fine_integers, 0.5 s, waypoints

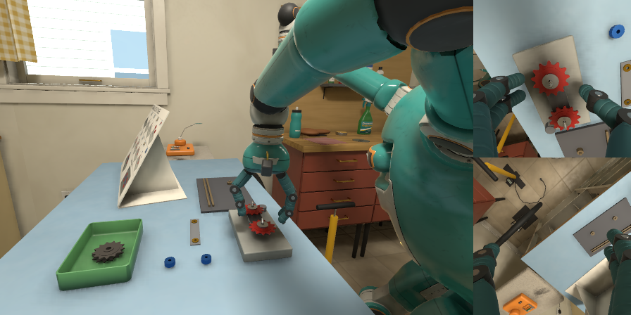R 478 -167 341, 0 0 -100, 0 100 0, 126, tips 0 -75 146, 12 74 147, -12 74 147. L 387 290 83, 1 0 -100, 96 28 1, 66, tips 0 42 145, 12 -41 147, -12 -41 146. Base. Camera 253 725 318, 40 -88 -26, -91 -42 3
47814,-16684,34116,-7,31386,27,12610,0,-7489,14558,1152,7363,14674,-1152,7363,14674,38748,28976,8267,18858,25043,106,6555,0,4191,14532,1151,-4068,14657,-1152,-4079,14647,0,0,0

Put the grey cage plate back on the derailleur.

47828,-16682,34107,-6,31386,24,12610,0,-7487,14560,1151,7360,14675,-1152,7360,14675,38753,28992,9096,18865,25055,95,7895,0,5247,14732,1152,-5126,14807,-1151,-5128,14797,-15,-5,1
